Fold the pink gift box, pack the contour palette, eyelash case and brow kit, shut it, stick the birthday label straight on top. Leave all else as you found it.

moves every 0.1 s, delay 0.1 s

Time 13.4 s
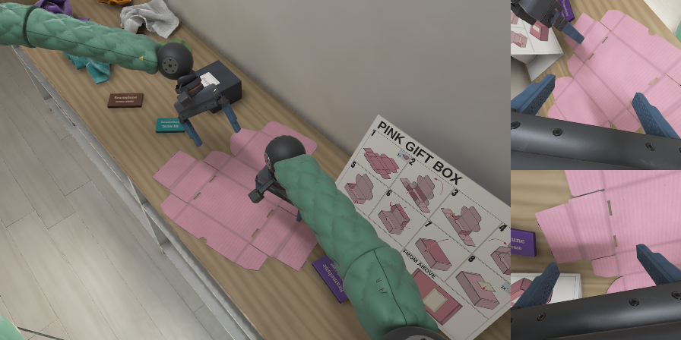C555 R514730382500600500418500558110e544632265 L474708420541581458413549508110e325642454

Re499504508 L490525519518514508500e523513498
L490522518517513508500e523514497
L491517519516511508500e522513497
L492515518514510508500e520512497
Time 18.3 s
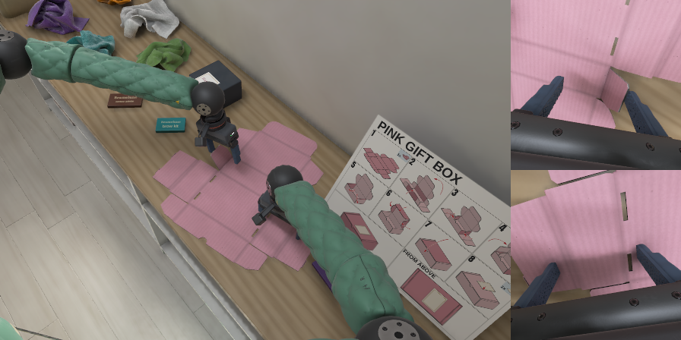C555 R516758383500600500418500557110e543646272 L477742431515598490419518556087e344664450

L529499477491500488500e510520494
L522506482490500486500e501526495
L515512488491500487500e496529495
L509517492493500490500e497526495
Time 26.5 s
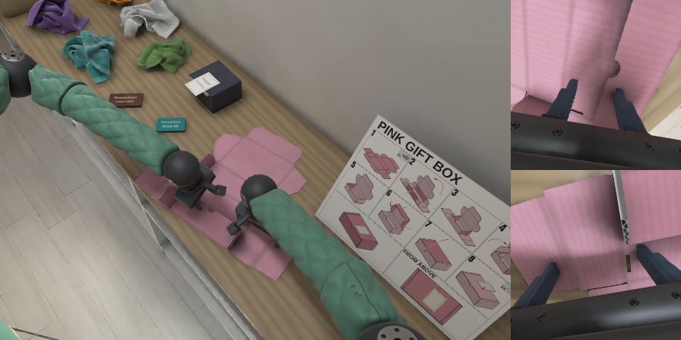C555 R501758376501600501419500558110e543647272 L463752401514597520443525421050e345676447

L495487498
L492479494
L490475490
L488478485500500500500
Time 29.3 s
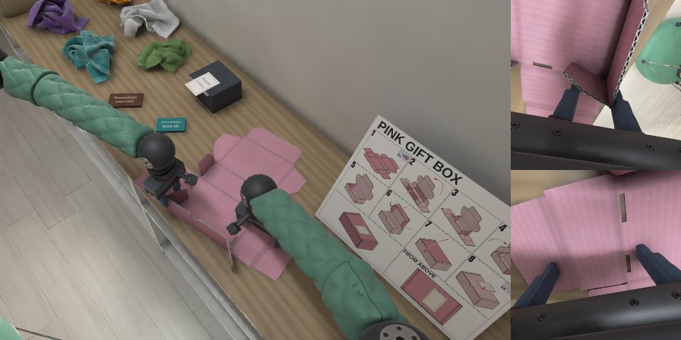C555 R501758376500600501418500558110e543646271 L439749399499600500441499419035e326674451

L513499484500500499486
L509499484
L507500486
L503500491
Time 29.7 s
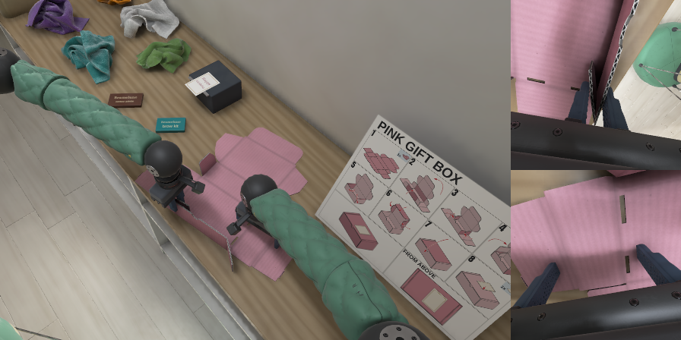C555 R501758376501600501418500558110e543646271 L444749393500600500441500419018e333676450

L500499496
hold
hold
L496499510500501500519
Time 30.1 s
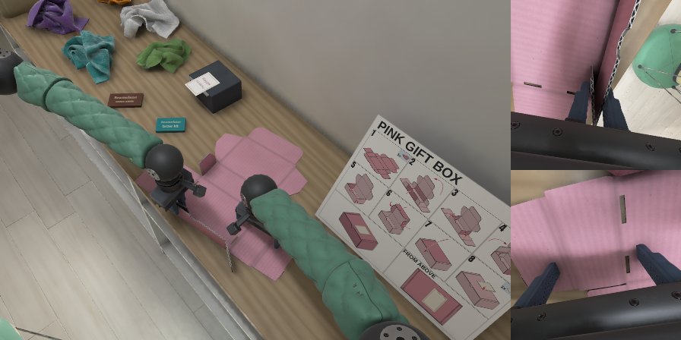C555 R501758376501600501418500558110e543646271 L445749391500600500441500419018e335676449

L492499520500501500526
L485499523
L479499520500501500534
L474499513
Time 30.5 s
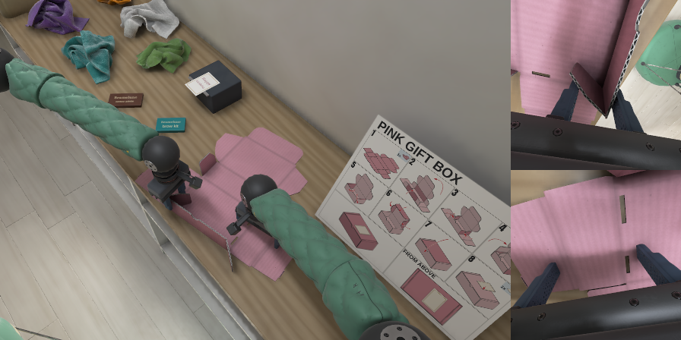C555 R501758376501600501418500558110e543646271 L441749398500600500441500420054e329675450

R497508497 L473498507500500500500
R497498497 L483492502e486493502
R496485497 L493484500
R498473498 L499479499
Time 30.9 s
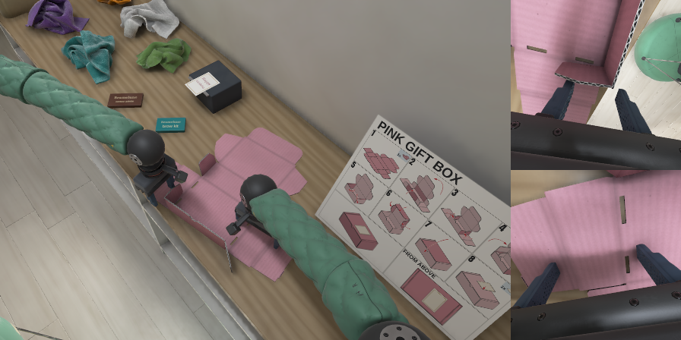C555 R501758376500600500418500557110e543646270 L433747402500600500440500420059e319673451

R498466498500500500500e500485499 L499479499500500500540e503496500
R498466498e500485500 L500480501500500500540e504493501
R497466499500502500460e500485499 L501482504500502500540
R495469496500513500460 L503484509501513500540
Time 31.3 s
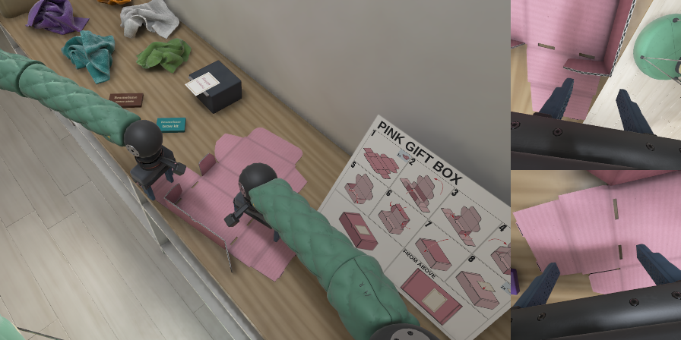C555 R500745375500600500418500558110e544639268 L433739402500600500440500420073e318669452

R491472493500526500460 L505488513501525500526
R486479487499532500465 L506491515502531501500
R481487482499533500500 L506494516502533500500
R478494478500533500500e501499495 L507497516502533500500
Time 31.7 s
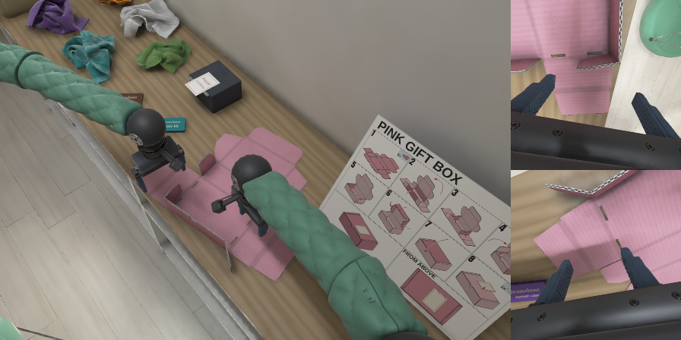C555 R496735372500600500444500583059e544635264 L436734408500600502416501446110e319664453

R476497477500534500500 L507499517502533500500
R476498478500533500500 L507500516502532500500
R476500477500533500500 L506504516502532500500
R477499478500533500500 L505508514502533500500
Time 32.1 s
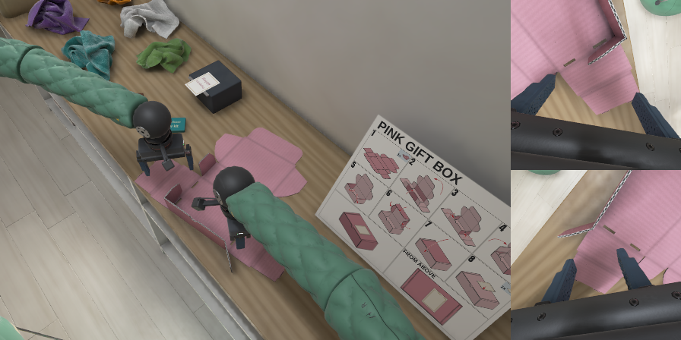C555 R487734363501600500489500599059e545635260 L439735415501600504400502490110e320661454

R477498478500534500500e501505497 L504512511502533500500e508499500
R477498478500533500500e500505498 L503515508502532500500
R477500478500532500500e500506499 L501516504502531500500
R478505479500528500500 L500517502502528500500
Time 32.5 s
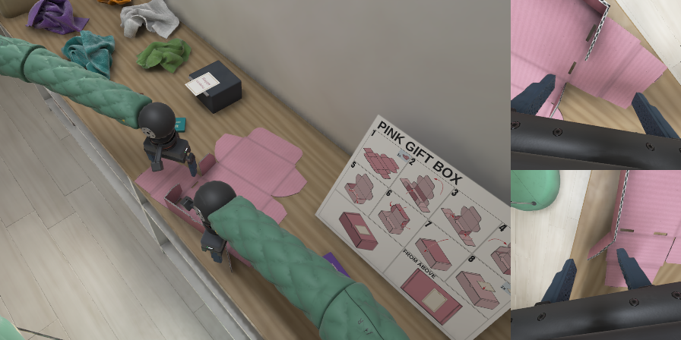C555 R477734353500600500536500593059e545636256 L441740419503600506407501537110e321659454

R480510481500522500500 L500517500501521500500
R485519485500512501500 L500518500501512500500
R491525492500504501500 L499518500
R495529496e498517511 L499518499
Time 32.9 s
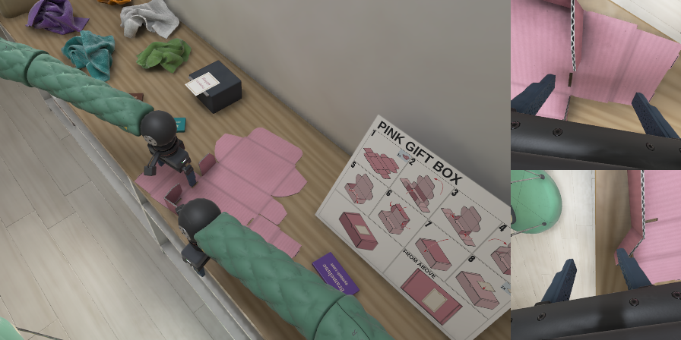C555 R470739347500600500559500581059e545641255 L441748420505600507420500560110e322661453

R498527498e500514513 L499517499
R499517499 L499516499500500500500
R499505500 L499515499
L499513499
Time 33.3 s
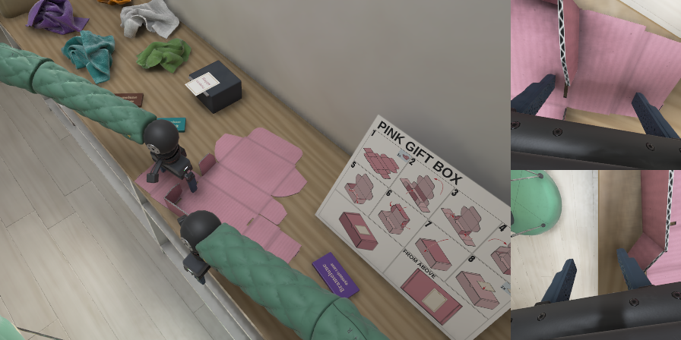C555 R470749346500600500559500580059e545646257 L441756419504600506420500560110e323665453

R501498499 L498512499
R512499498 L498508500
R525500499
R532500507
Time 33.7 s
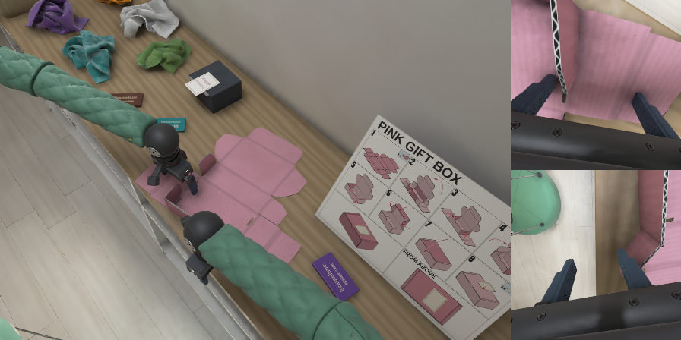C555 R473749346500600500559500581059e545646255 L441758419505600507420500560109e323667452

R531499516
R523498523e499497512 L498508500
R514498526e498497521
R505498528500500499500
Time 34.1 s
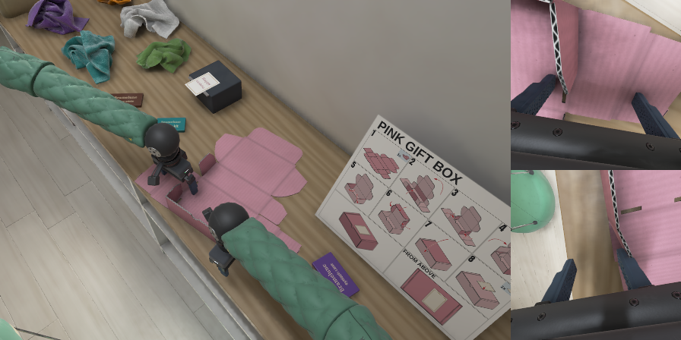C555 R485749353499600500559501581059e546645253 L441758419505600506420500560109e323667452

R498499529500500499486
R493499530
R490498527500500500483
R485498521
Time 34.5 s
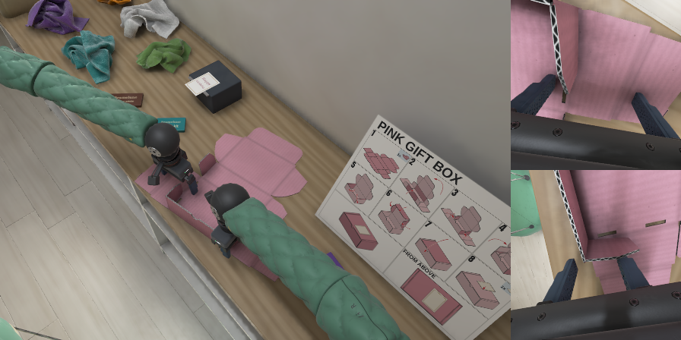C555 R484749365500600499559501581045e544645264 L441758419505600506420500560109e323667452

R481498515501500500492
R480498510e496501525
R480499508501500500485e494501523
R483499504e495504517
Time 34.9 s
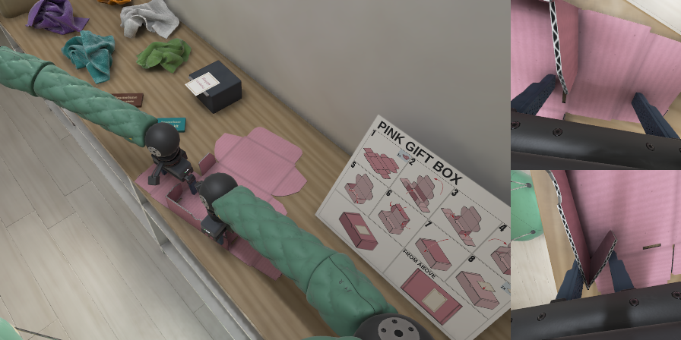C555 R477749370500600499559501581026e542645273 L442758420505600506420500560109e323667452

R484498503
R490499500
R495499499500500500500
hold
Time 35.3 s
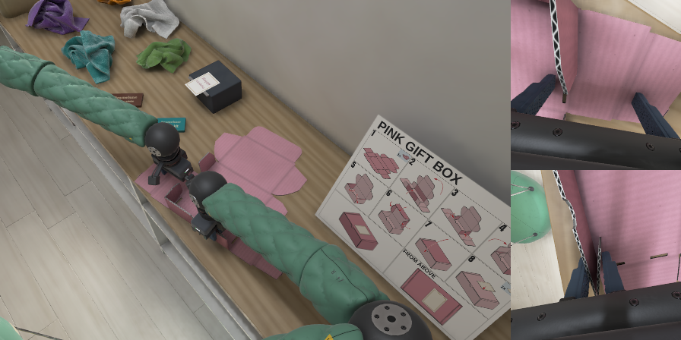C555 R472749372500600500559500581019e541646278 L442758420505600506420500559109e323667452

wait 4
R499499500
hold
hold
hold
R510499499500500500519
R520499497500500500526
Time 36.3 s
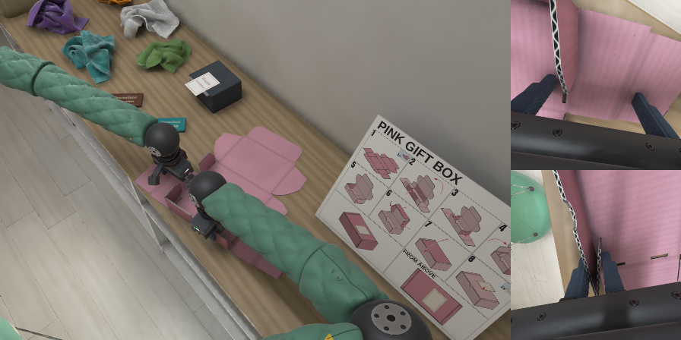C555 R472749372500600500559500581019e541646278 L442758420505600506420500559109e323667452

R526499492
R525499487500500500530
R519499480
R513496477500500499528e505496477
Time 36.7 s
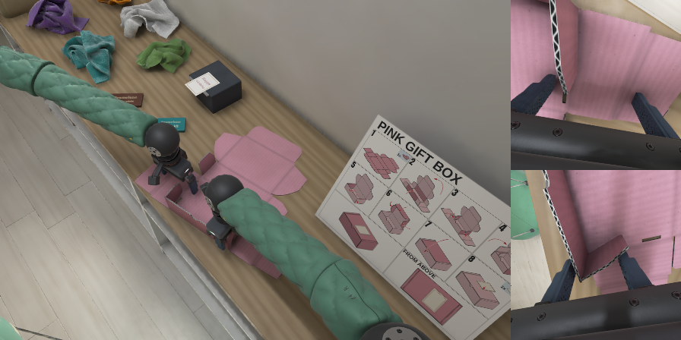C555 R483749368500600500559501581059e543646270 L442758420505600506420500559109e323667452

R507487485e503492486
R503476495e501488494
R504472504
R506474510500497500500
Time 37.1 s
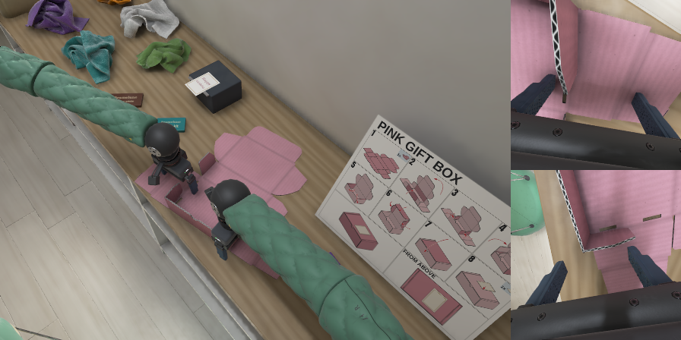C555 R486743363500600500559500581087e545642262 L442758420505600506420500559109e323667452

R511481515500486500500
R515487519501475500500
R517494521501468500500
R517498521501467501500e498500513
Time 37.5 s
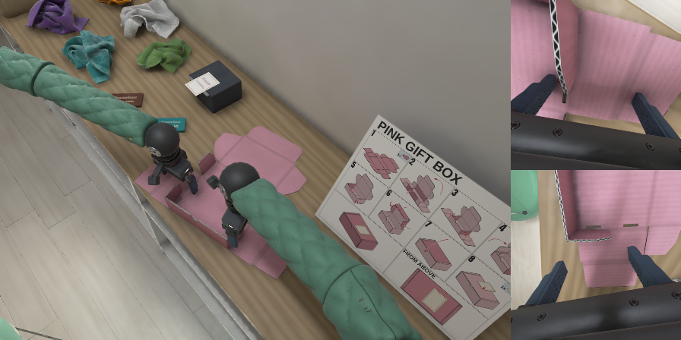C555 R491736370500600501538499593087e544638263 L442758420505600506420500559109e323667452

R517500522502467501500e497500516
R518500523502467500500
R517501522502466500500
R517502521501466500500
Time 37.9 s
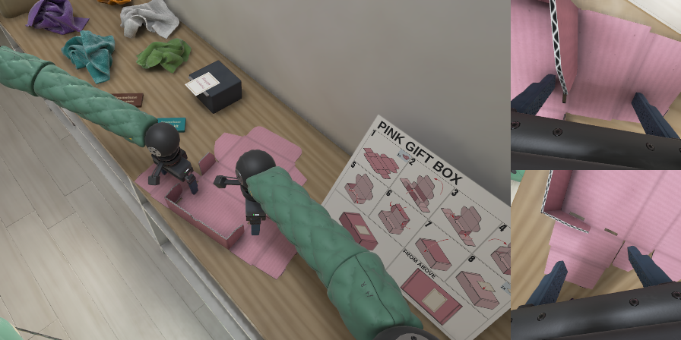C555 R499736379498600502491497600087e544637267 L442758420505600506420500559109e323667452

R517503521502467500500
R517505521502467500500e496506519
R514511518502467500500
R512516516502468499500
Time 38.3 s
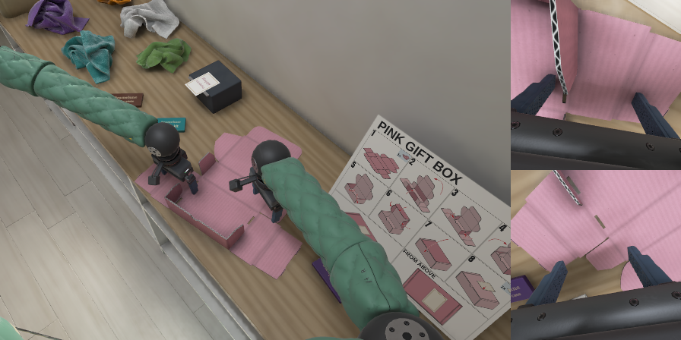C555 R506739388496600503445495584087e543639272 L442758420505600506420500559109e323667452

R508522510501473499500
R504524506501481500500
R502527502501490500500
R501528500
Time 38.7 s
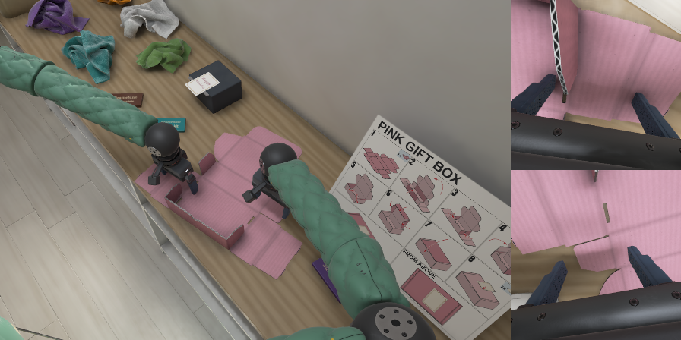C555 R510749392495600503420494560087e542644276 L442758420505600506420500559109e323667452

R499525499e496514513
R499520499
R499510500
R498503500
